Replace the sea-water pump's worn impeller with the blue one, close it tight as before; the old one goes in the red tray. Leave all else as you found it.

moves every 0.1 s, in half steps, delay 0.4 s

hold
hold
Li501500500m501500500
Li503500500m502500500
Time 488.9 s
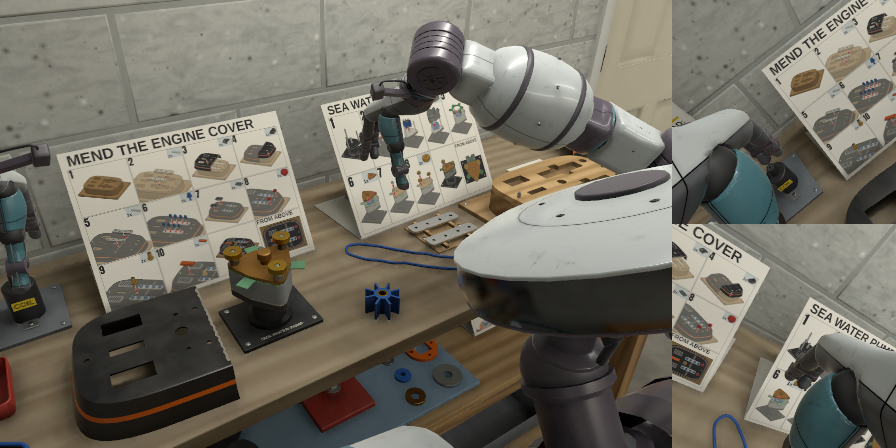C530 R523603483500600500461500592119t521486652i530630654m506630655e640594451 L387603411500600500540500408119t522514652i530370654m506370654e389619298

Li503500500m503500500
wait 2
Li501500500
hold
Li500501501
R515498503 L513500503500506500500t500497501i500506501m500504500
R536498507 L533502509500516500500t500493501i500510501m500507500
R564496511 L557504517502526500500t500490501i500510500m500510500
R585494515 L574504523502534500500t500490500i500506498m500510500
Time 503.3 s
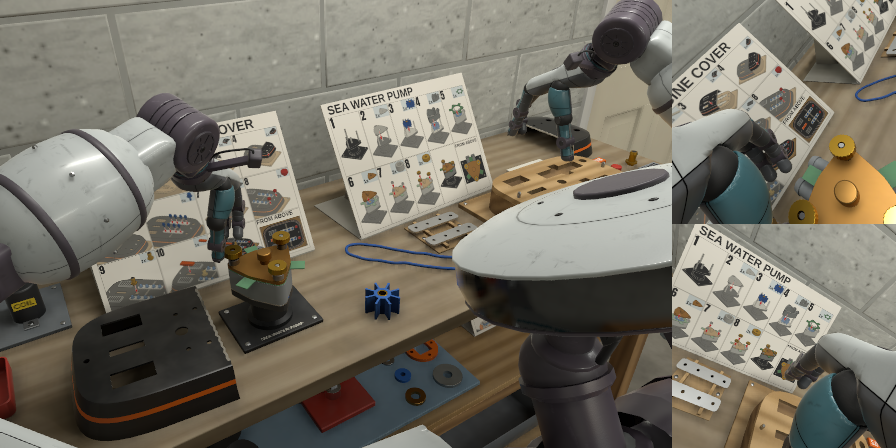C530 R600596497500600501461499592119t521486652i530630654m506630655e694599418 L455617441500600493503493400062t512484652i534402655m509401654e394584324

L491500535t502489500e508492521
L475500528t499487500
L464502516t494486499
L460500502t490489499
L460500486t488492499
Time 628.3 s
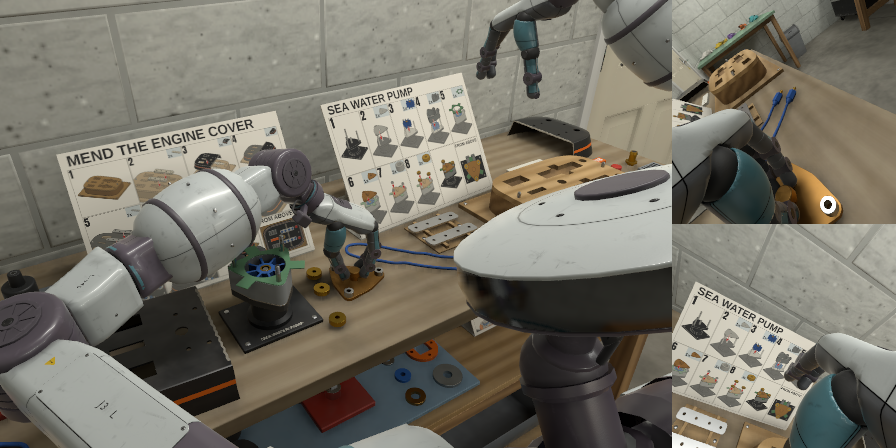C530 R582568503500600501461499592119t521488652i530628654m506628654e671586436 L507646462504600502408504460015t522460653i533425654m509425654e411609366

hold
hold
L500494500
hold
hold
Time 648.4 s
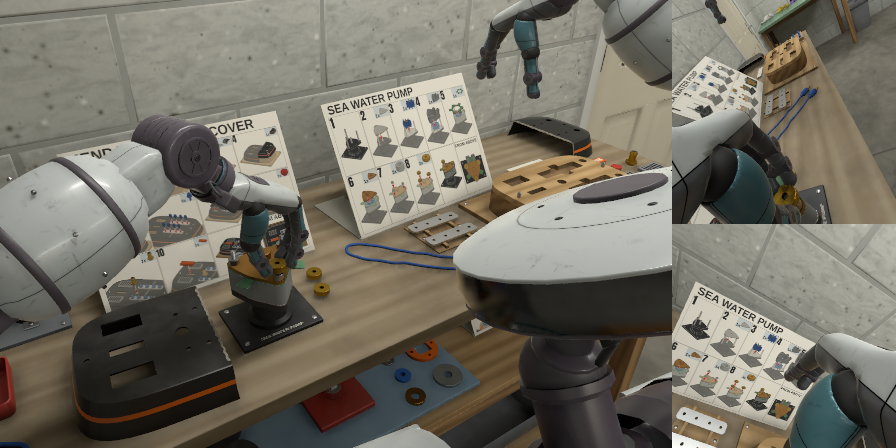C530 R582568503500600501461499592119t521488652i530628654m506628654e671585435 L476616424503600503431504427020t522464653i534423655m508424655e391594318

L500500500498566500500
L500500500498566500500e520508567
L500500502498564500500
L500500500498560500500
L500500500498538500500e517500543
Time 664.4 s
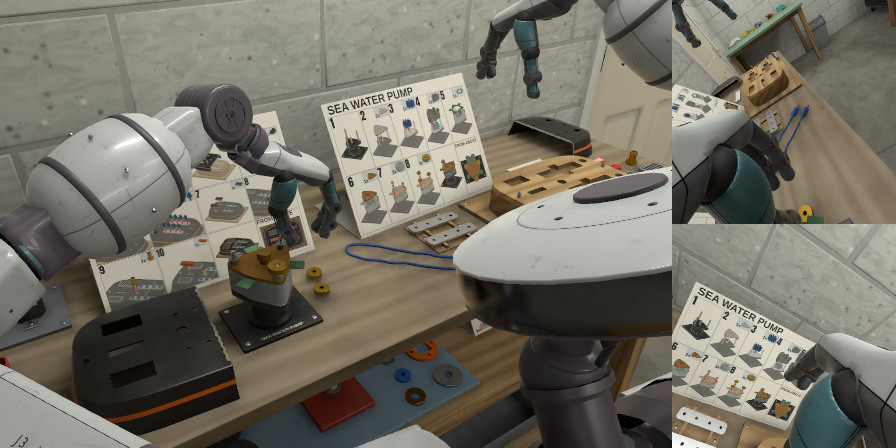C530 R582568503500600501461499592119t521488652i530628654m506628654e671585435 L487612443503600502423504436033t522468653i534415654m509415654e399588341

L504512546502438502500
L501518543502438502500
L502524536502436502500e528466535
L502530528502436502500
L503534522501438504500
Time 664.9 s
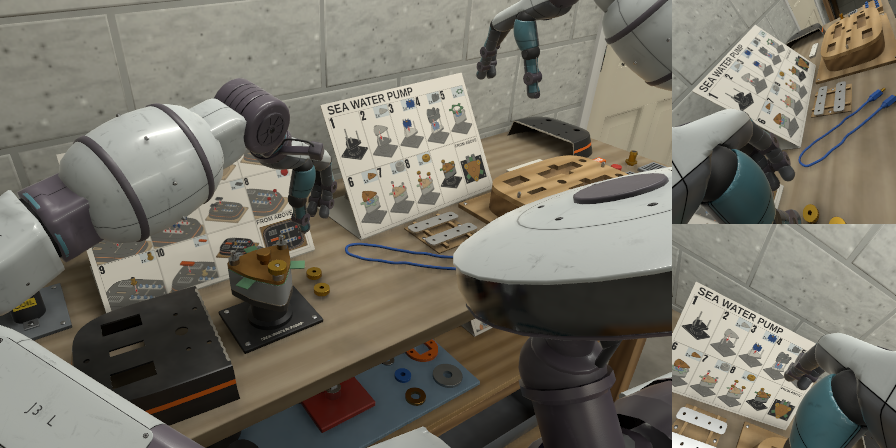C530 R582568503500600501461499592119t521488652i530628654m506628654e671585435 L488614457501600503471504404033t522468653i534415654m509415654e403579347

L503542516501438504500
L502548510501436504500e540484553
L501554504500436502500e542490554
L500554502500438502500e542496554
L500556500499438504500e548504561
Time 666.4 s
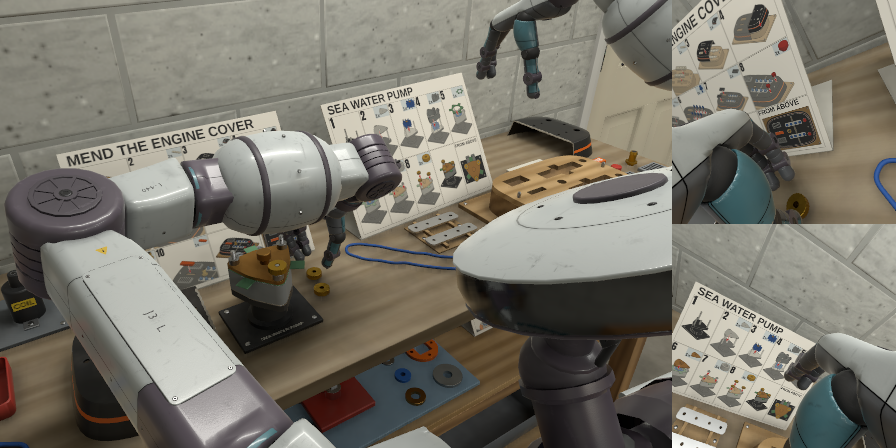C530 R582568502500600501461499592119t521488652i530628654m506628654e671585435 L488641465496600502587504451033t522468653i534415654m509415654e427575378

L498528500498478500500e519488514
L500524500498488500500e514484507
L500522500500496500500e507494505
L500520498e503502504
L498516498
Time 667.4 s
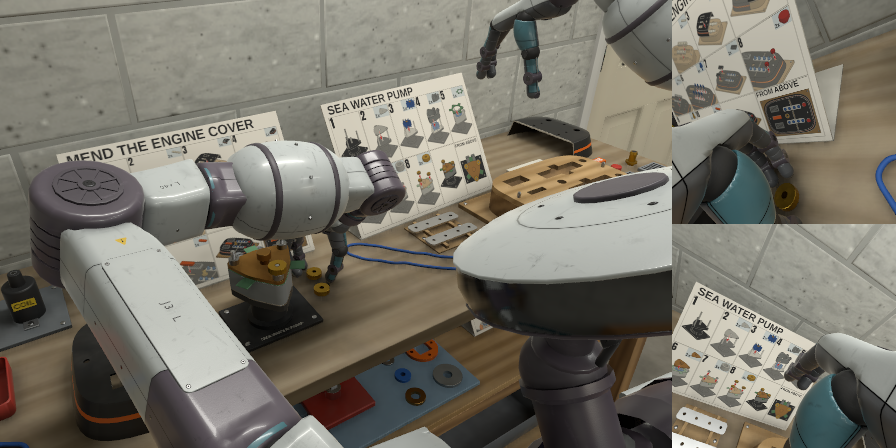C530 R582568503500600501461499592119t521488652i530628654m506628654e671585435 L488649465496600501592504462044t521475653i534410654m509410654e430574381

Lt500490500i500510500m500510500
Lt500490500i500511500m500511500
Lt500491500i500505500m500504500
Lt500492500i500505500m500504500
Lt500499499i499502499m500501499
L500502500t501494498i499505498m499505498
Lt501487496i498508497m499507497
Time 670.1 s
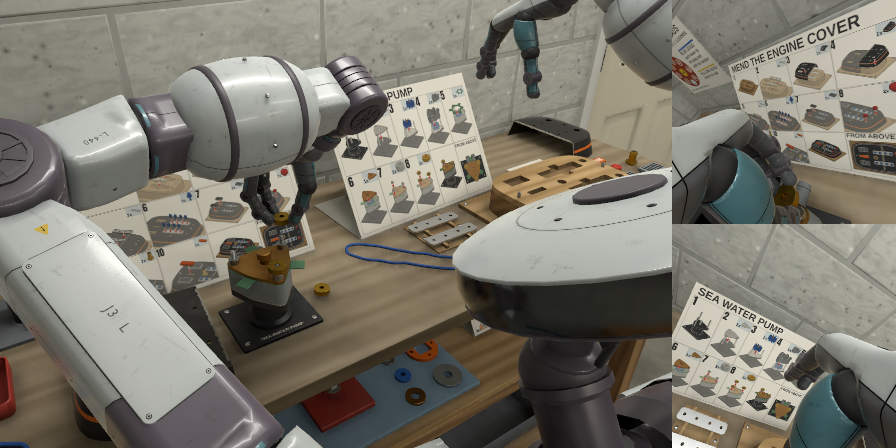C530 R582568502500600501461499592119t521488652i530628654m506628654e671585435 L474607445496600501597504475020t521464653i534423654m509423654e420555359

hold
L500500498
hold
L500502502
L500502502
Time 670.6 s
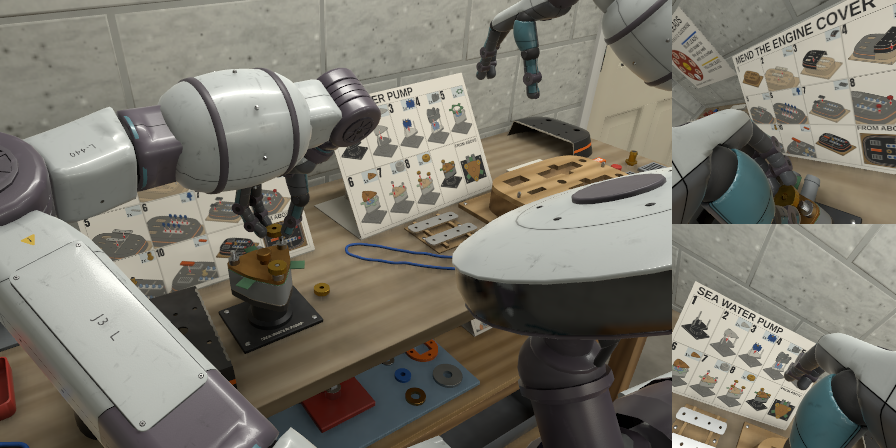C530 R582568503500600501461499592119t521488652i530628654m506628654e671585435 L473611444495600500597504477020t521464653i534423654m509423654e419557359

hold
hold
hold
L502500502
L505502505
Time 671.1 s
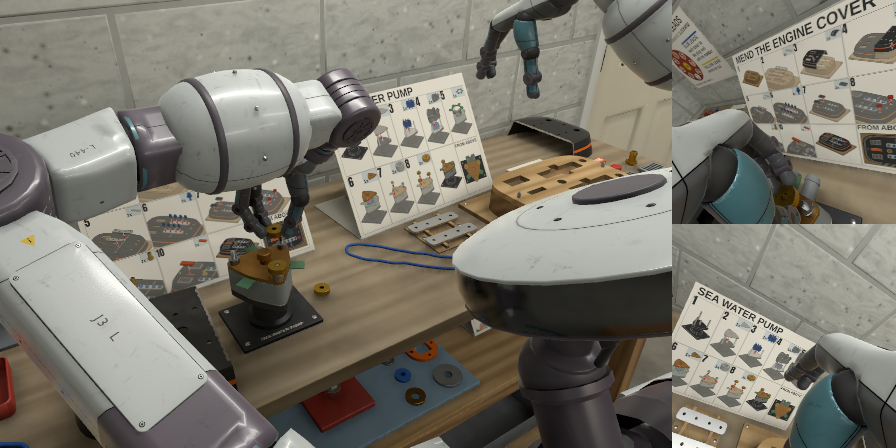C530 R582568503500600501461499592119t521488652i530628654m506628654e671585435 L473612444495600500597504477020t521464653i534423654m509423654e419557360

L508502509
L508502509
L506502507
L505504505
L503506504
L502510502
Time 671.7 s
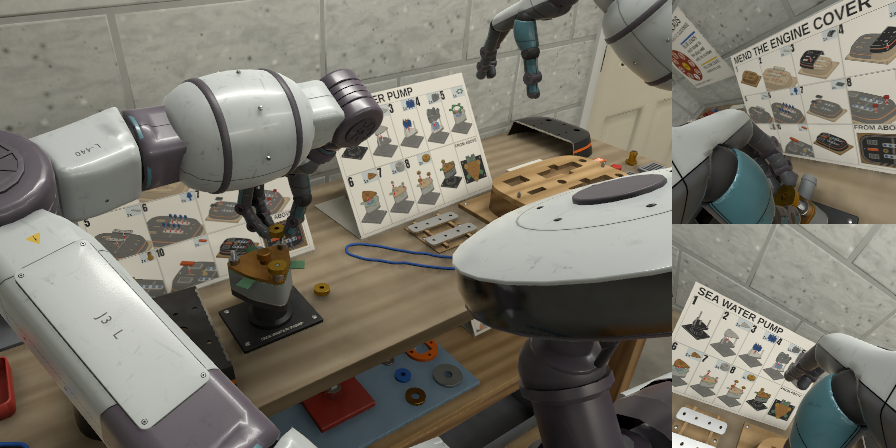C530 R582568503500600501461499592119t521488652i530628654m506628654e671585435 L475612446495600500597505476020t521464653i534423654m509423654e421557361

L500512500
L500512500
L500510500
L500508500e502498502
L500506500e502496500
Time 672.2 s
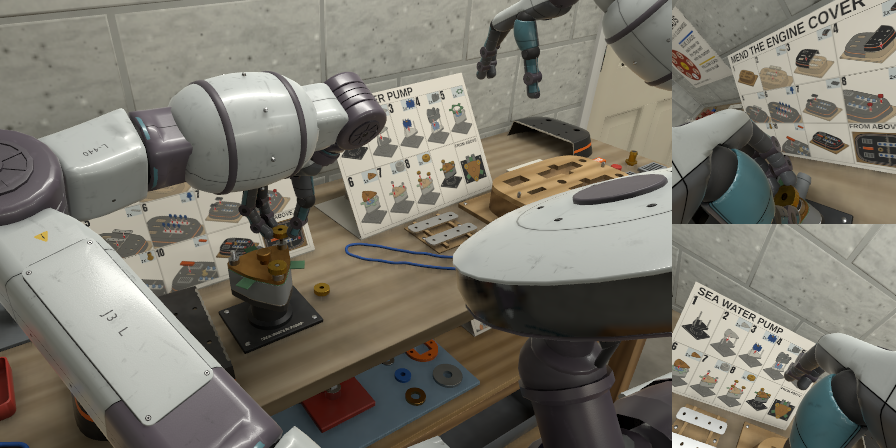C530 R582568503500600501461499592119t521488652i530628654m506628654e671585435 L476614446495600500597505477020t521464653i534424654m509423654e421559363

L500500500e498504500
hold
hold
hold
hold
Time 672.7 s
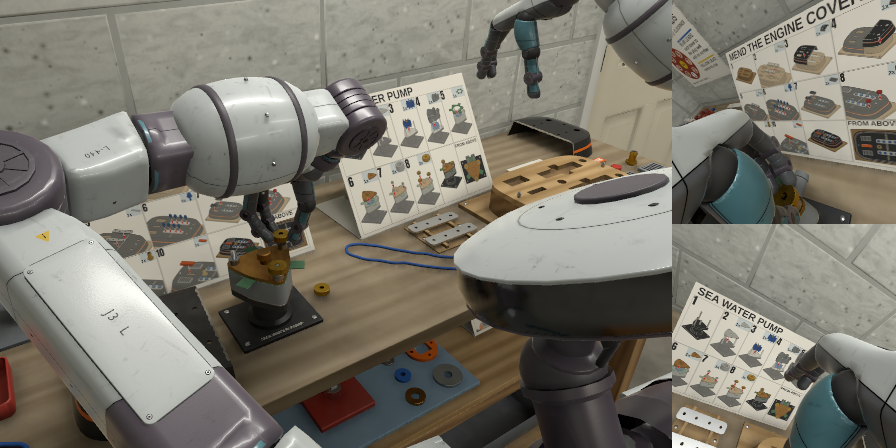C530 R582568502500600501461499592119t521488652i530628654m506628654e671585435 L476615446495600500597505477020t521464653i534423654m509423654e421559363

hold
L498500500500526500500
L498502498500554500500
L500502498500564500500e456516448
L500502498500564498500
L500502498502566498500e452526437
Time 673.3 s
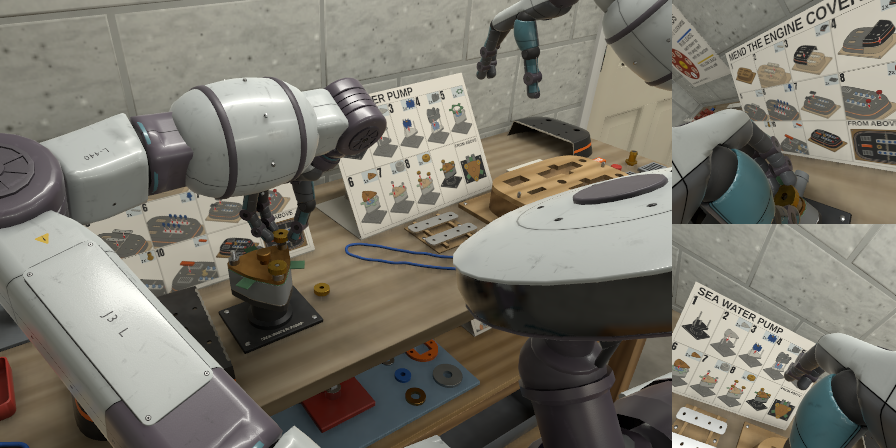C530 R582568503500600501461499592119t521488652i530628654m506628654e671585435 L476615446495600500597505474020t521464652i534423654m509423654e419560361

L500502498502566498500
L500500498502566498500
L500500498502562498500e459536443
L500500498502538498500
L500500500502514498500
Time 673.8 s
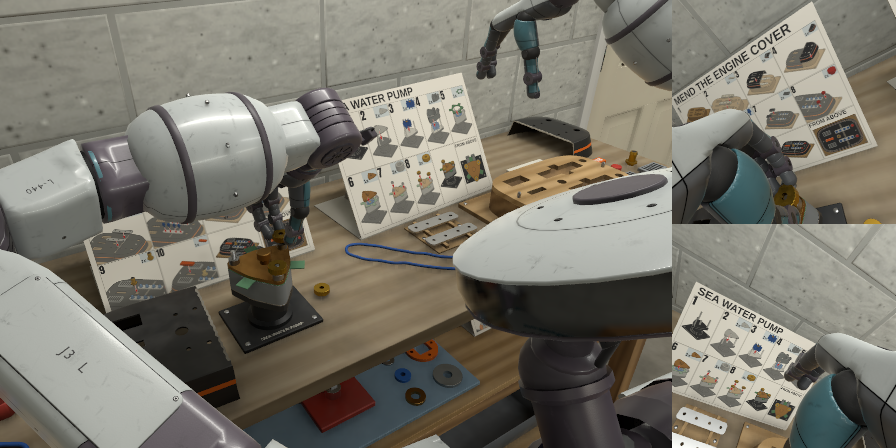C530 R582568503500600501461499592119t521488652i530628654m506628654e671585435 L476615446496600502566505425020t521464653i534423654m509424654e408566347

hold
hold
Lt501489498i499506499m500505498
Lt500496499i500502499m500502499
Lt500501500i500500499m500499500
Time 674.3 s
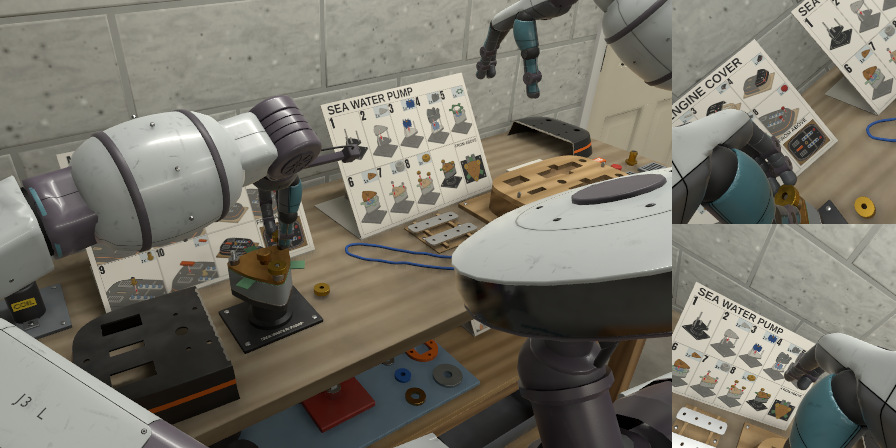C530 R582568503500600501461499592119t521488652i530628654m506628654e671585435 L475615446497600504535505407020t522464653i534423654m509424654e402570339

Li500499500
Lt500501500m500499500
Li500499500m500499500
Lt500503500i500497500m500497500
Lt500507500i500491500m500491500
Lt500510500i499489500m500488500
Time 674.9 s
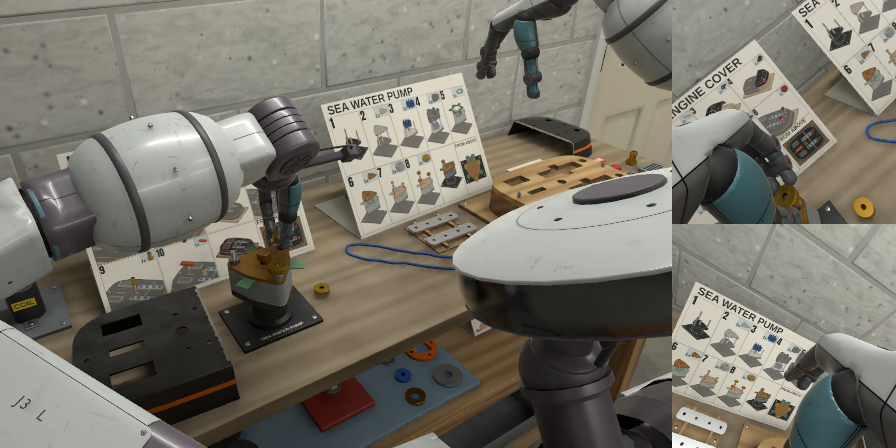C530 R582568503500600501461499592119t521488652i530628654m506628654e671585435 L475615446498600504535505407024t522466653i534421655m509422654e402571339

Lt500511500i499488500m500488500
Lt500511500i500489500m500489500
Li500492500m500492500
Lt500503500
hold
L500500500498494500500
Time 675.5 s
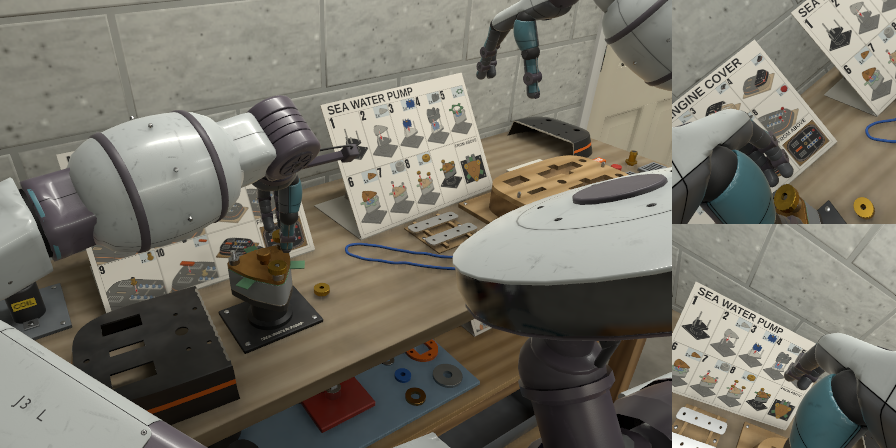C530 R582568503500600501461499592119t521488652i530628654m506628654e671585435 L475615446498600504535505407053t521479653i534406655m509406654e402571339

L496504503493460495500
L495506505490424492500e541466561
L490510510488408492500
L484510512489412494500e552472571
L469506507491444498500e523486532
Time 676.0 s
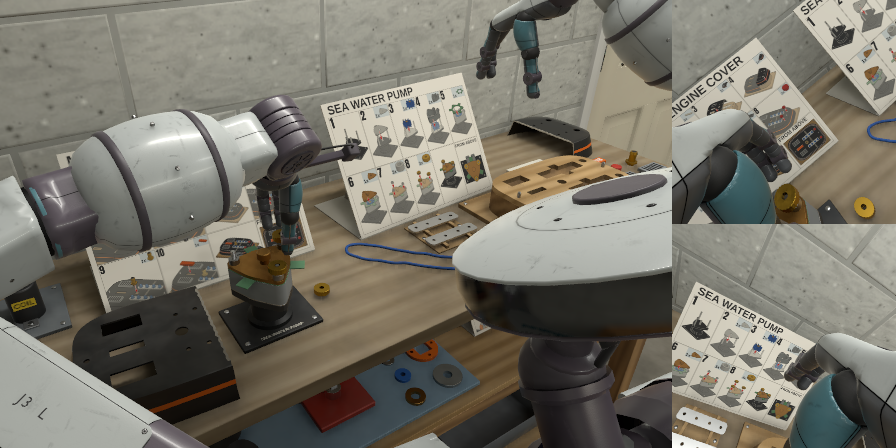C530 R582568502500600501461499592119t521488652i530628654m506628654e671585435 L475616446499600502547502411060t521482653i534402655m509402655e404569342

L453502498496478501500e496498493
L451500498
L458498507
L470500523t501491500
L481502535t504490500
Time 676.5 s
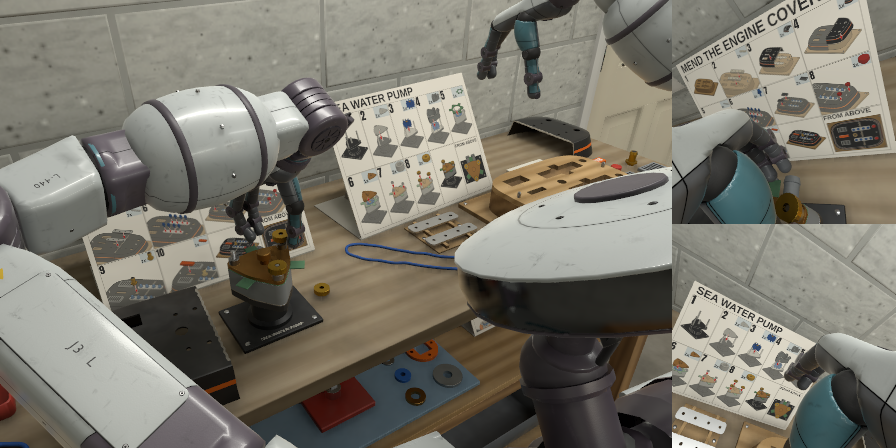C530 R582569503500600500461499592119t521488652i530628654m506628654e671585435 L469618448506600496588493453065t522487653i534402655m509401655e411565352

L498502539t507489501
L516502536t509494501
L530502524t512498501
L537502513t510504501e519490525
L538502494t506509501e513486512
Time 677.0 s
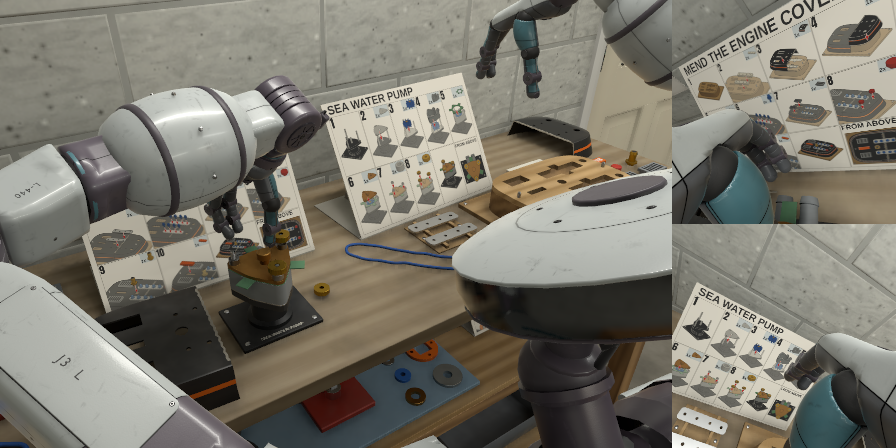C530 R581568502500600501461499592119t521488652i530628654m506628654e671585435 L462618452506600495588493452058t513480652i534402655m509401655e410566352

L530500479t502511501
L518500468t498511501
L503500465t495508500
L485500468t493505500
L473500477t492501499
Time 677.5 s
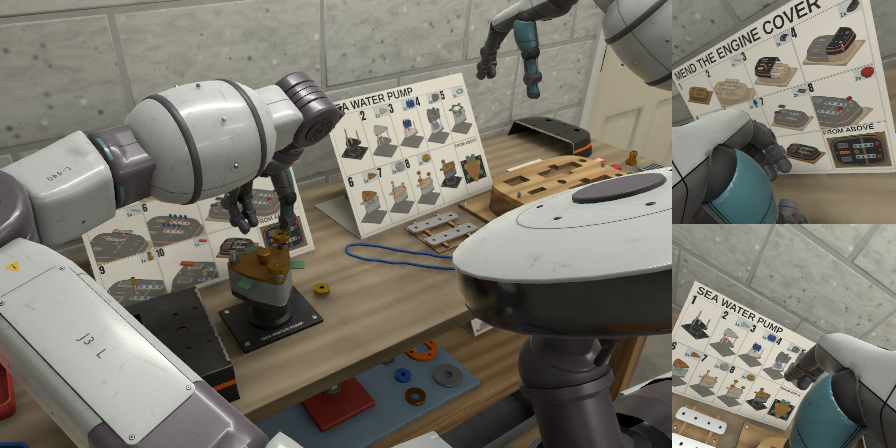C530 R582568503500600501461499592119t521488652i530628654m506628654e671585435 L470618454506600496588493453056t529478653i534402655m509401655e414564357

L465500491t492497499
L464500505t493492500
L470500521t497489500
L480500533t501487500e506496507
L498502537t506488500
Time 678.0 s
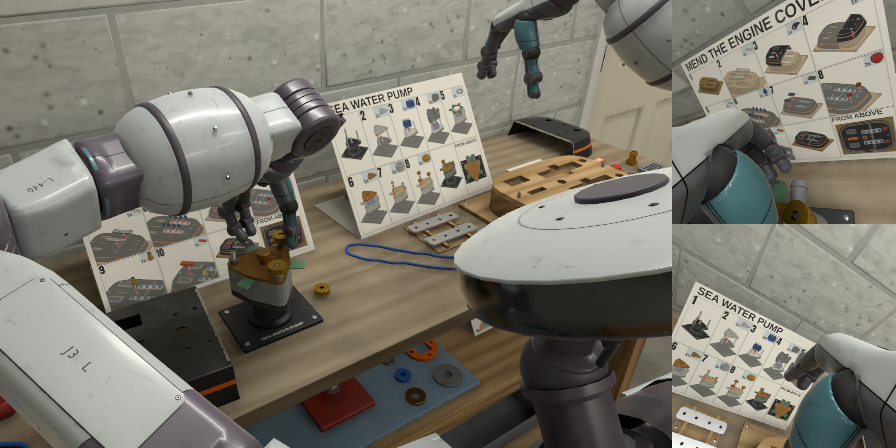C530 R582568502500600501461499592119t521488652i530628654m506628654e671585435 L467618447505600496588493453071t522493653i534402655m509401655e410566352

L516502536t509491500
L530502524t511497501
L537502511t511504502
L538504494t508510502
L530504479t504513502
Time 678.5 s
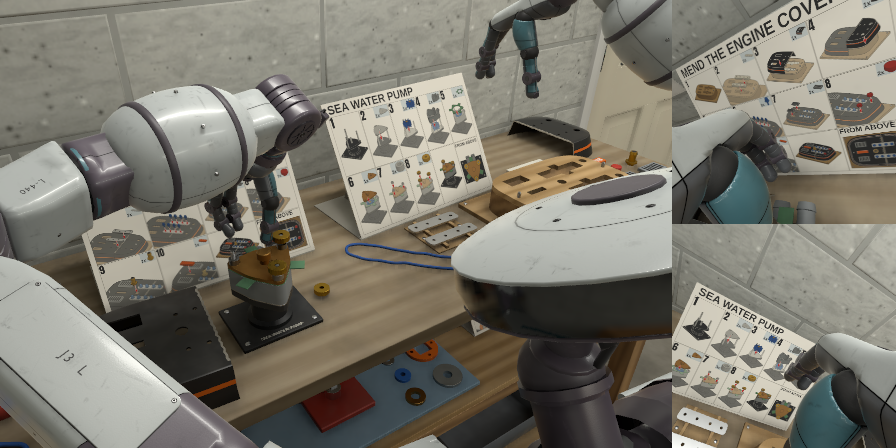C530 R581568502500600501461499592119t521488652i530628654m506628654e671585435 L463618454506600496588493452052t514474652i534402655m509401655e411566354

L518502468t499514501
L503500465t495511500e489492478
L487500468t492508500e484496471
L474500475t491503499
L465500491t491498499
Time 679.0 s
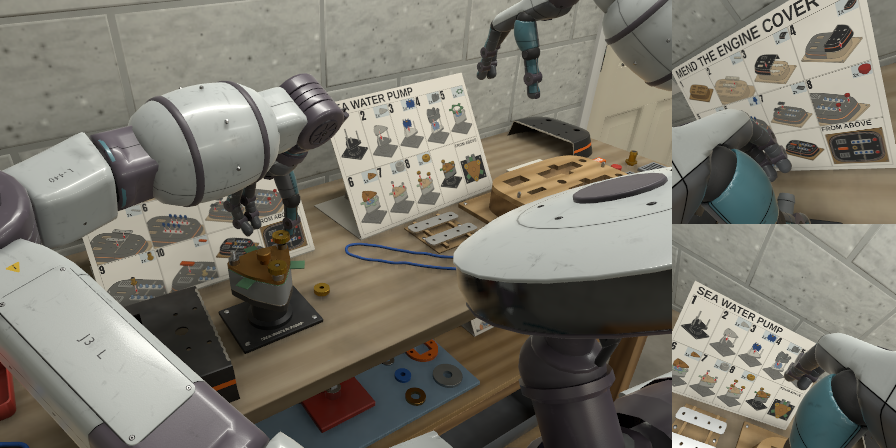C530 R582568503500600501461499592119t521488652i530628654m506628654e671585435 L471618453505600496588493453058t530480654i534402655m509401655e414565357

L464500505t494494499
L470500521t497490500
L482500530t501488500
L498500537t506488501
L514500536t510490501
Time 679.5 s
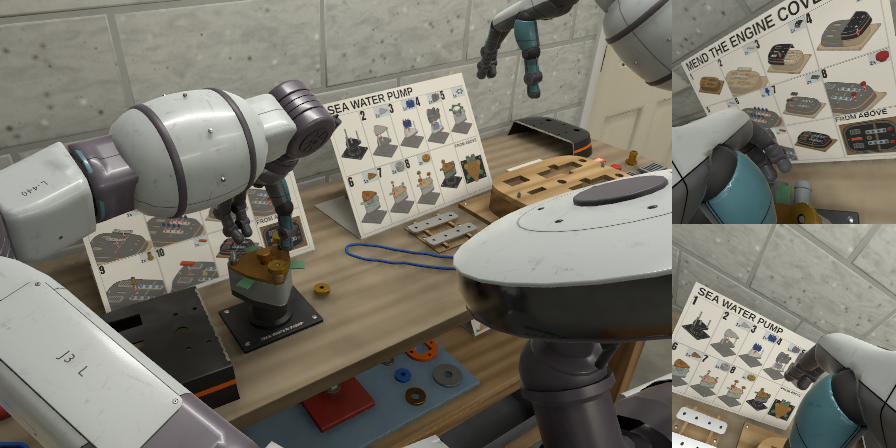C530 R582568502500600501461499592119t521488652i530628654m506628654e671585435 L465618448505600496588493453071t517493652i534402655m509401655e410566351

L528502527t513496501e520492528
L538504515t513502502e519488525
L540504496t510507502
L532504479t505511501
L518502468t500512501
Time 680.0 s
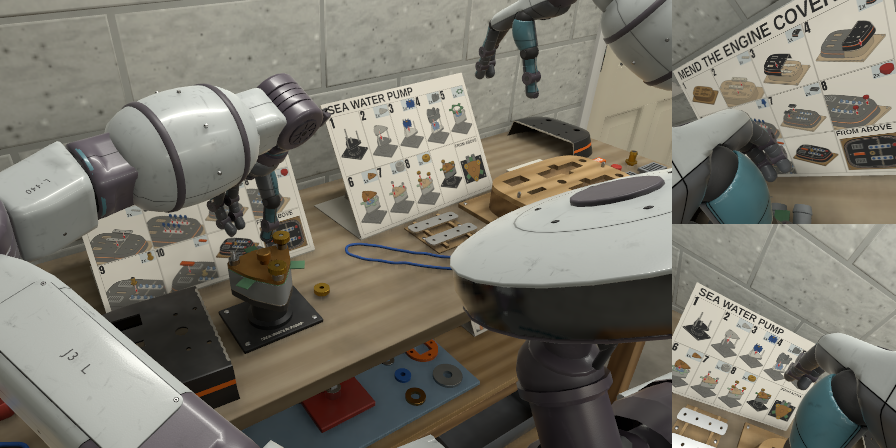C530 R581568503500600501461499592119t521488652i530628654m506628654e671585435 L464618455506600496588493452050t517472652i534402655m509401655e412566355

L503500467t496510500
L497500478t493507500
L496500491t492503500
Lt492499500
Lt494497499
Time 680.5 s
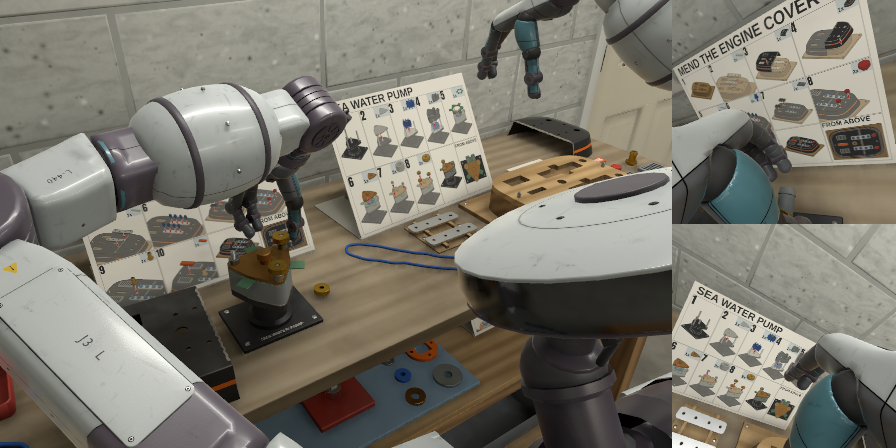C530 R582568503500600501461499592119t521488652i530628654m506628654e671585435 L471618451505600496588493453062t530484654i534402655m509401655e413565356

L498500498t496495499
L488500490t497494499
L474500483t498493500
L465498491t498492500e484500473
L462500506t499490500
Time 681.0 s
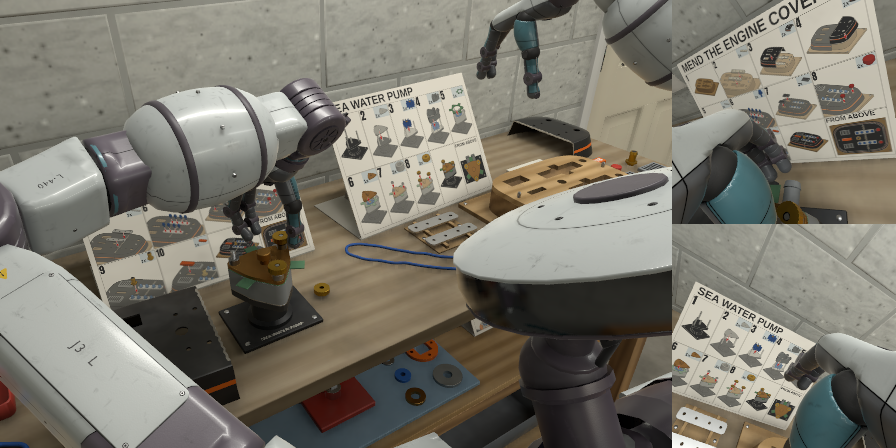C530 R582568503500600501461499592119t521488652i530628654m506628654e671585435 L470618449505600496588493453066t521488653i534402655m509401655e412565355

L470500523t501490500
L481502535t504490500
L500500539t506494500
L516500536t508498500
L529502522t507502501
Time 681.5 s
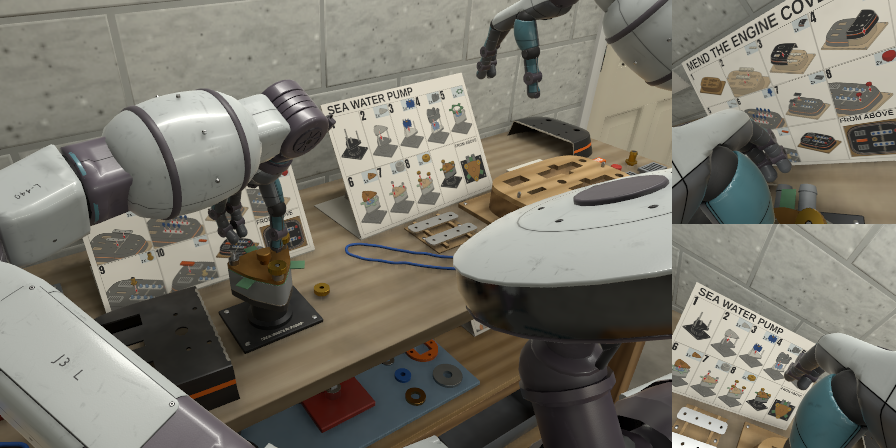C530 R582568502500600501461499592119t521488652i530628654m506628654e671585435 L463618449505600496588493453061t515483653i534402655m509401655e409566350

L539502510t506506501e519490525
L540502494t504509501e513490514
L532500479t501511501e505494503
L517500466t497511501e494498489
L506500462t495509500e490496482
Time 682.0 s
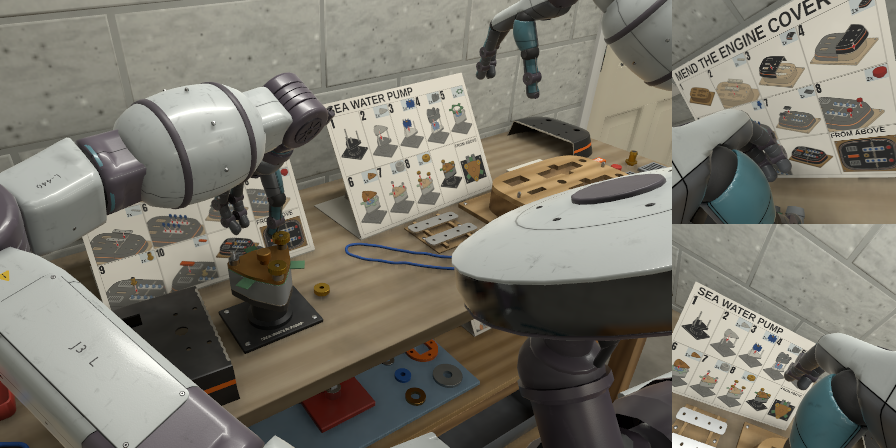C530 R582568503500600501461499592119t521488652i530628654m506628654e671585435 L466618456506600496588493453050t524472653i534402655m509401655e414566357

L511500467t492506500
L522500477500496502500t493501499
L528496486504472511500t497498500
L527494490506450521500t500496500e554464554
L518494496504462518500
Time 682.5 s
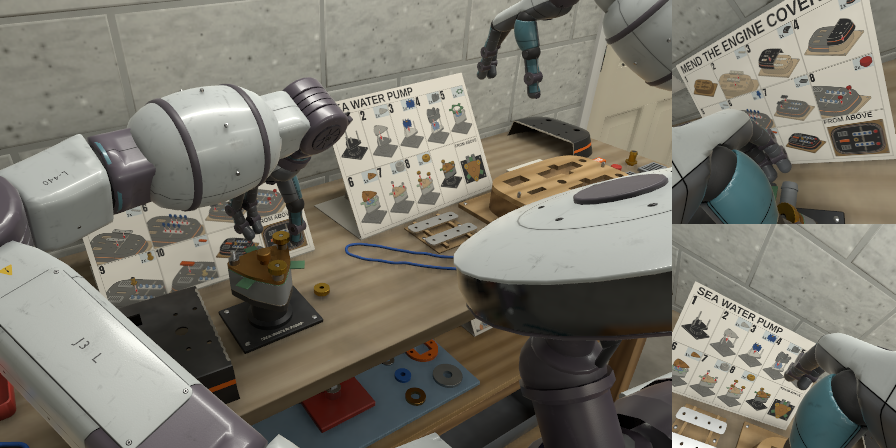C530 R582568502500600501461499592119t521488652i530628654m506628654e671585435 L472618449505600496588494453065t523486653i534402655m509401655e413564355

hold
hold
L496500499500500500500
Lt500498500i500502500m500502500
Lt500495500i500505500m500505500
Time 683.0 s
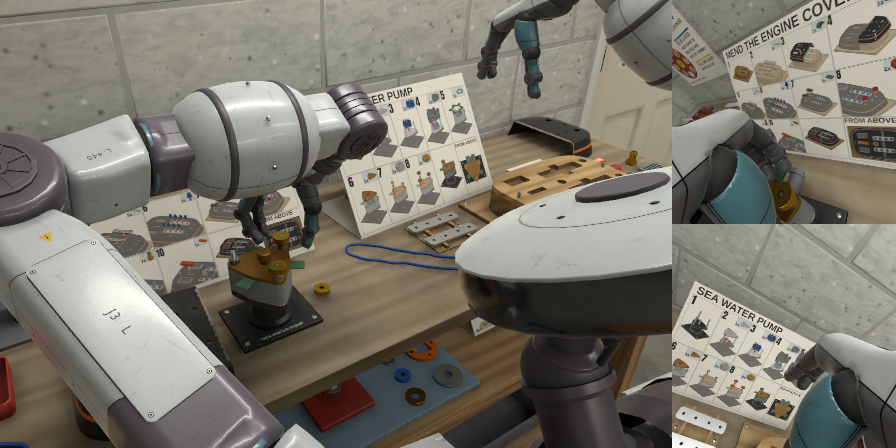C530 R583569503499600500461499592119t521488652i530628654m506628654e671585435 L477617447495600500597505477061t521483653i534402655m509401655e421559363

Lt500492500i500508500m500508500
Lt500490500i500510500m500510500
Lt500489500i500511500m500511500
Lt500490500i500511500m500511500
Lt500490500i500511500m500511500
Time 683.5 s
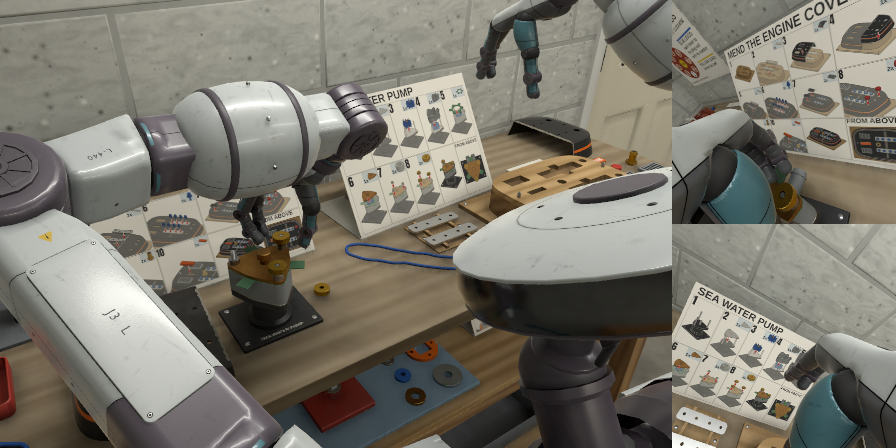C530 R582568503500600501461499592119t521488652i530628654m506628654e671585435 L476617447495600500597505477052t521478653i534407655m509406655e421559364

Lt500489500i500506500m500505500
Lt500494500i500506500
Lt501496498i499504499m500504498
L500502500t502486495i498509497m499510496
Lt503475491i498514495m499514494
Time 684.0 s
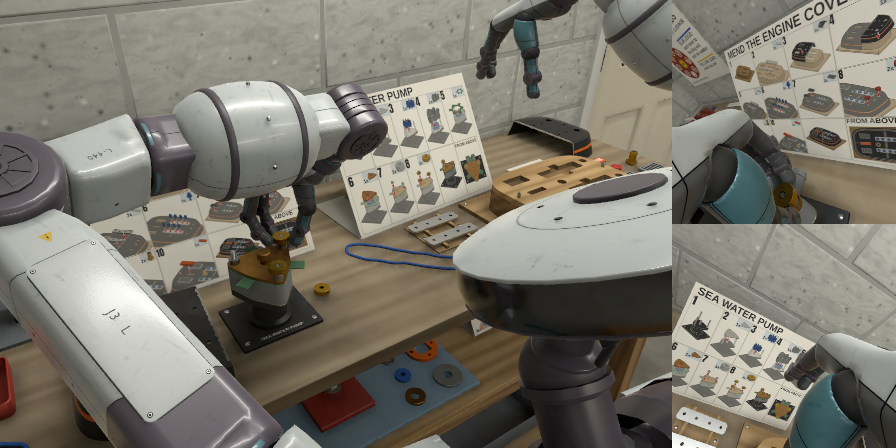C530 R582568503500600501461499592119t521488652i530628654m506628654e671585435 L476617447495600500597505477023t521464654i534422655m509421655e421559363

L500500500500504500500t503473490i498514495m499514494
L502500500500520500500t503472490i498515495m499514494
L500500500500540498500
L500500498500550498500e464510456
L500500498502552500500
L502500500502552500500
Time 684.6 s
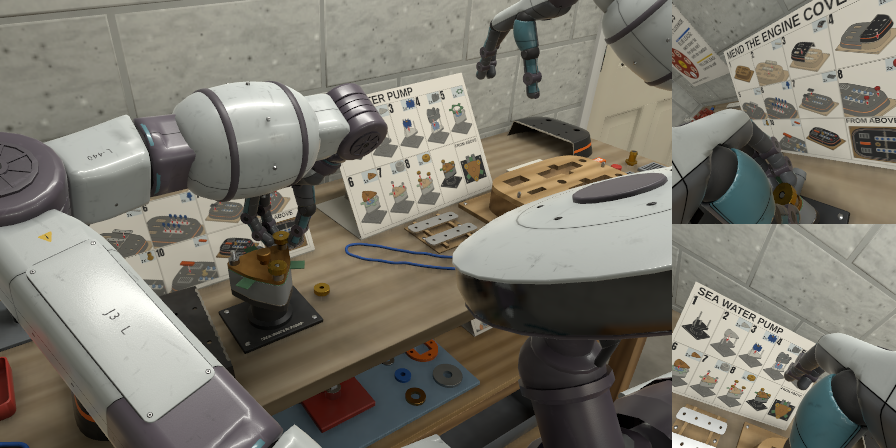C530 R582568503500600501461499592119t521488652i530628654m506628654e671585435 L476617447495600500596505474019t522462653i534423655m509423654e420560362

L500500500500552498500e463520453
L500500500500552498500
L500500500502548498500t499473491e463540459
L500500500502536498500e467544470
L500500500502524498500e480536484
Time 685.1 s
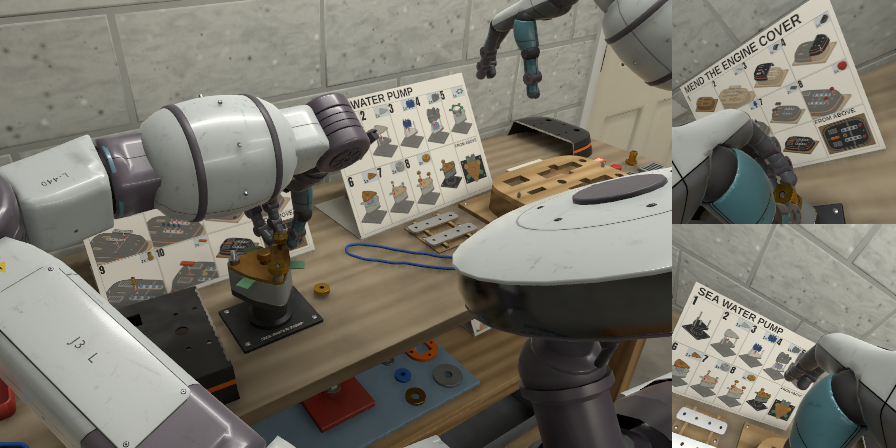C530 R582568503500600501461499592119t521488652i530628654m506628654e671585435 L476617446495600502578505438019t523462653i534423655m508424654e412563353

L502500502500518498500
L502500502500518498500
L500500502500518500500t497473491i497515495m501513495
L502500502502518500500
L502500502502518500500
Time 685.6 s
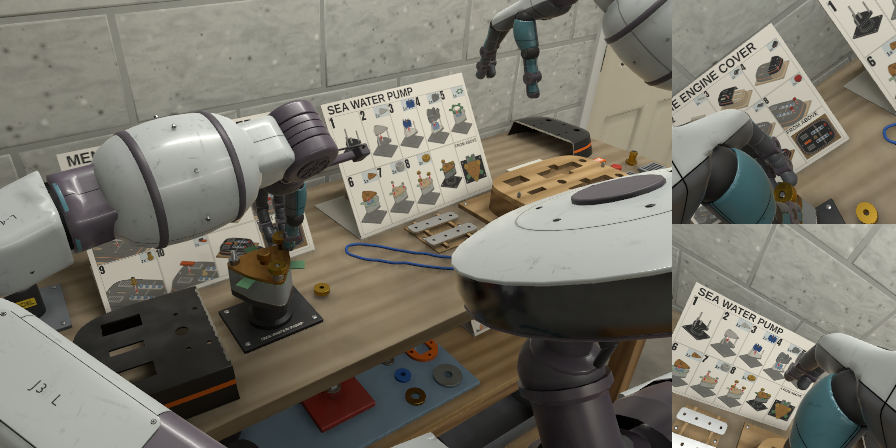C530 R582568503500600501461499592119t521488652i530628654m506628654e671585435 L476617446497600504548505413018t525462653i534424655m507424654e404572344

L502500500500518498500
L500500502500494500500t496473490
hold
hold
hold
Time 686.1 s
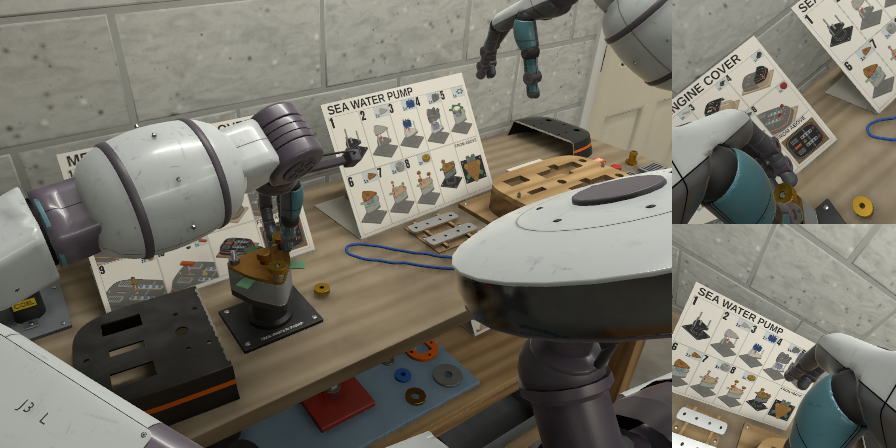C530 R582568503500600501461499592119t521488652i530628654m506628654e671585435 L476617446497600504534505406018t524462653i534424655m508424654e401575340

L500500500
Lt498486496i498507498m500507498
Lt500501500i500501500m500501500
Li500499500m500499500
hold
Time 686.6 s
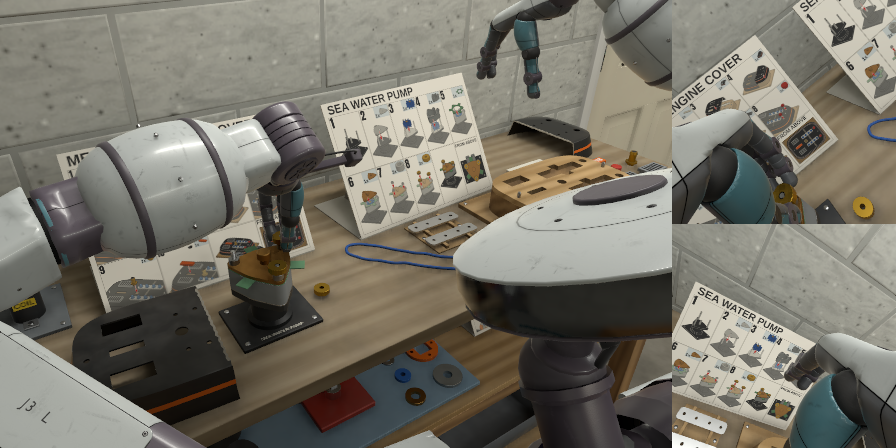C530 R582568503500600501461499592119t521488652i530628654m506628654e671585435 L476617446497600504538505408018t523463653i534425655m508424654e402574342

Lt499500500i500499500m500499500
hold
Lt499504499i500495499m500495499
Lt499508499i499489499m501490499
Lt499511500i499487500m501487499
Lt499506500i499492500m501492500
Lm500497500
Lm500501500
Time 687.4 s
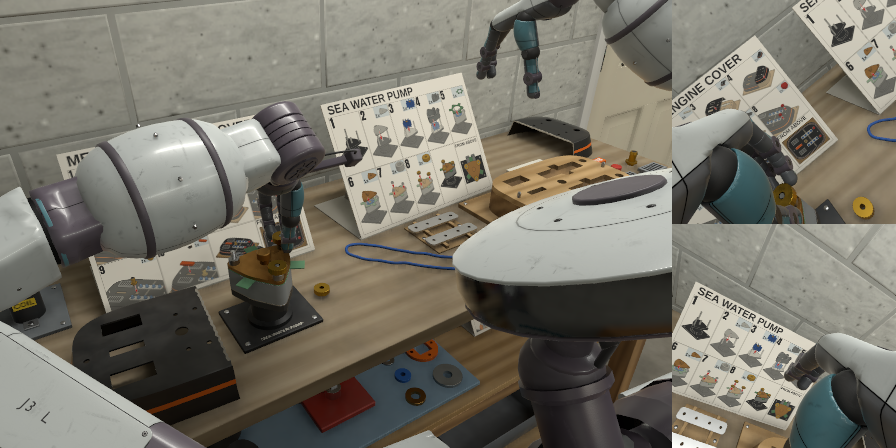C530 R582568503500600501461499592119t521488652i530628654m506628654e671585435 L476617446497600504538505408025t523466653i535421655m508420655e402574341

L500488500
L500468500
L511476504e512480510
L533512511
L549548518
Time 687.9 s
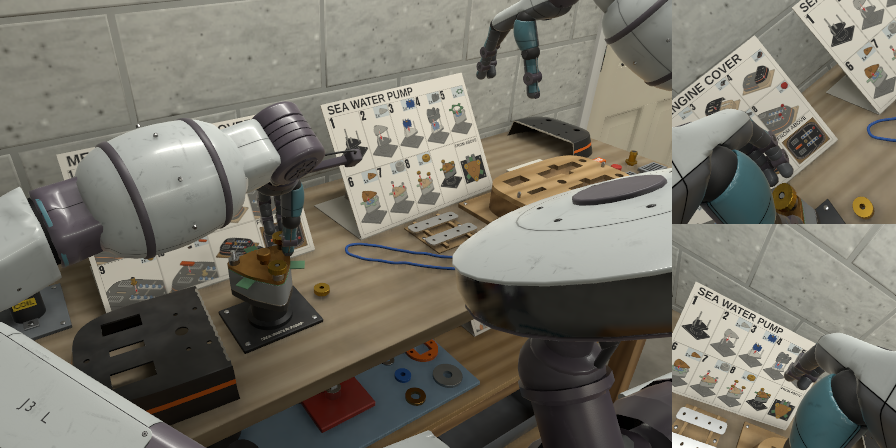C530 R582568503500600501461499592119t521488652i530628654m506628654e671585435 L476617446497600504538505408045t522475653i534410654m509409654e402574341

L558572523
L554580521500498500500e524518556
L544584515
L528576506
L513566501
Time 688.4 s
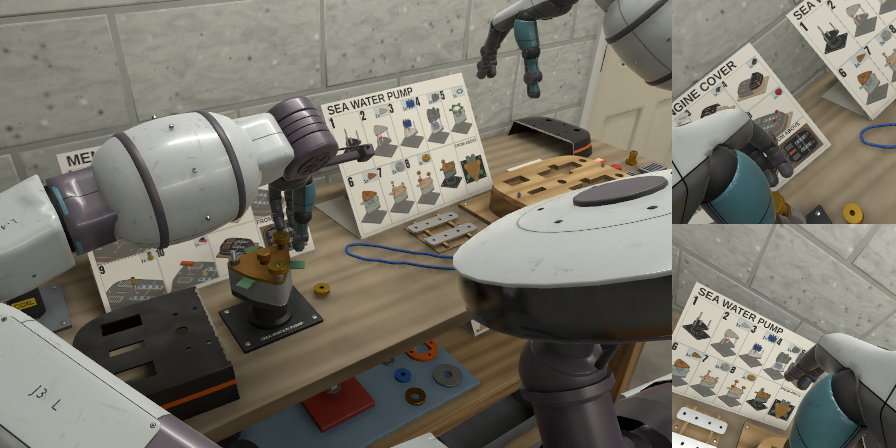C530 R582568502500600501461499592119t521488652i530628654m506628654e671585435 L483620449497600504538505408045t522475653i534410654m509410654e406574350

L502544502e499516506
L500520500e500506502
L502502500e498502498
hold
hold
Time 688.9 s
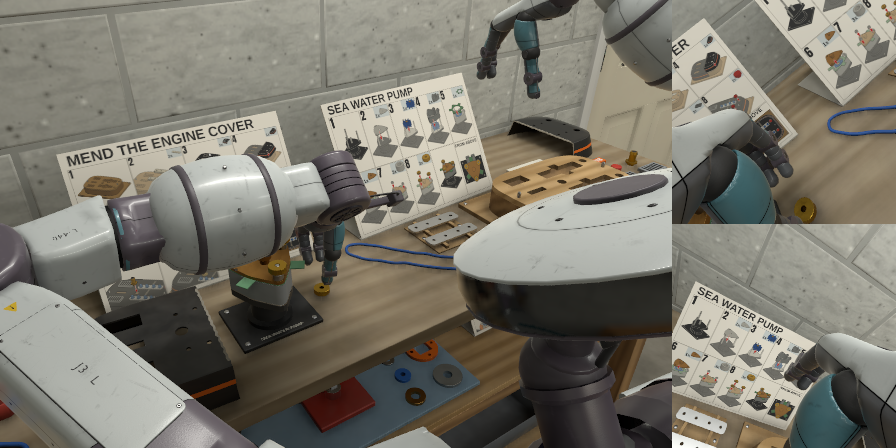C530 R582568503500600501461499592119t521488652i530628654m506628654e671585435 L492640452497600504539505408045t522475653i534410654m509410654e409581358

hold
hold
hold
L500498500
hold
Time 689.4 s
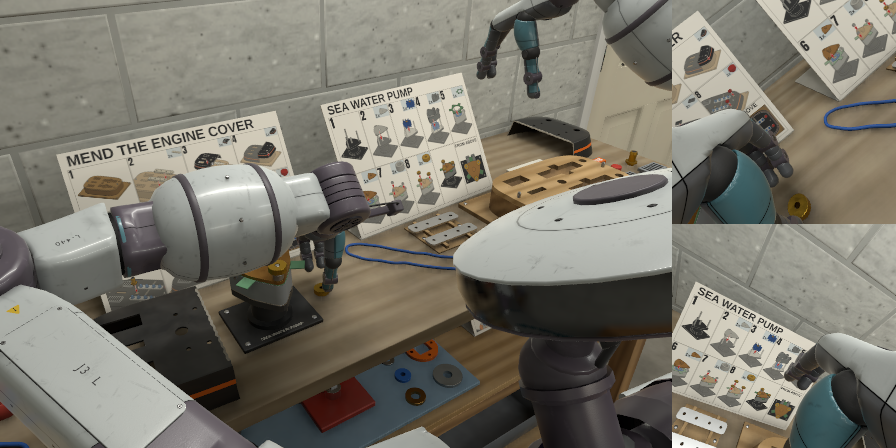C530 R582568503500600501461499592119t521488652i530628654m506628654e671585435 L492641452497600504539505408045t522475653i534410654m509410654e409581358

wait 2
L500514500500500498500
L500528498499500496500
L500530498
L500524500
L500522500
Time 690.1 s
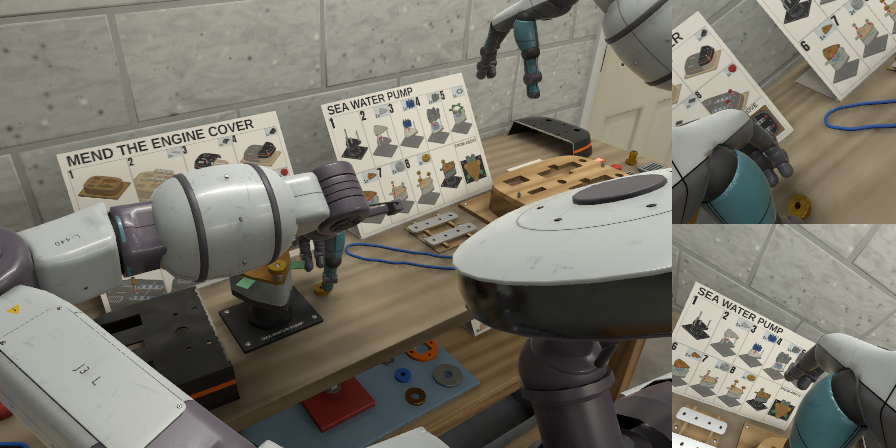C530 R582568503500600501461499592119t521488652i530628654m506628654e671585435 L492641452497600504539505408045t522475653i534410654m509410654e409582358

L500520500e498506500
hold
L500502500
hold
hold
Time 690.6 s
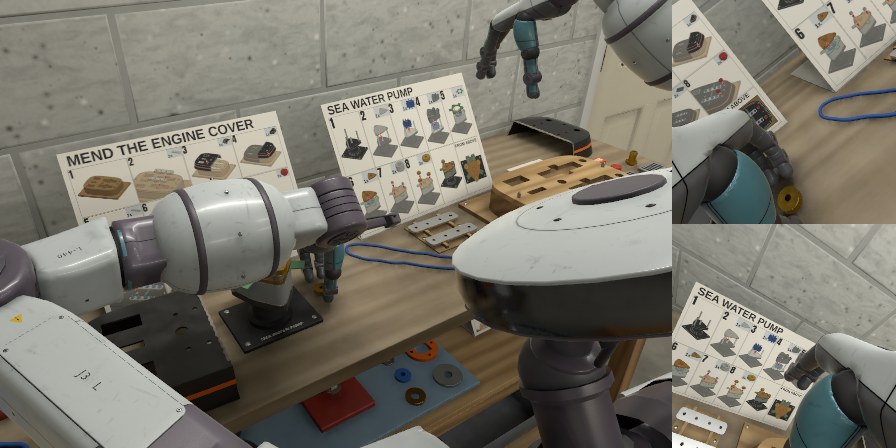C530 R582568503500600501461499592119t521488652i530628654m506628654e671585435 L492648452498600504539504408045t522475653i534410654m509410654e408586359

Li500501500m500501500
Lt500496500i500504500m500504500
Lt500492500i500507500m500508500
Lt500490500i500510500m500510500
Lt500490500i500511500m500511500
Lt500491500i500506500m500504500
Lt500500501i500499500m500504500
Lt500498499i499502499m500502499
